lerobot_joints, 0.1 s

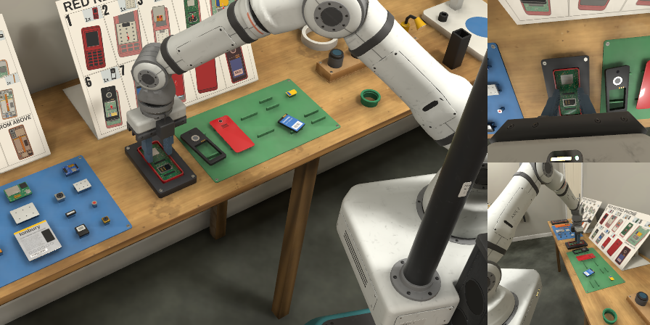R joints -63 45 85 0 50 43, 336 551 837, 0 -1 -100, 35 -94 0, 34. Torso joints 442. Camera -704 681 1886, 67 -20 -72, -23 -97 6
{"j1.pos": -63.4, "j2.pos": 44.9, "j3.pos": 85.0, "j4.pos": 0.0, "j5.pos": 50.5, "j6.pos": 42.8, "grip.pos": 31, "t1.pos": 442.0}

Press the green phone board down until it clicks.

{"j1.pos": -63.7, "j2.pos": 44.5, "j3.pos": 85.8, "j4.pos": 0.0, "j5.pos": 50.0, "j6.pos": 43.1, "grip.pos": 8, "t1.pos": 442.0}
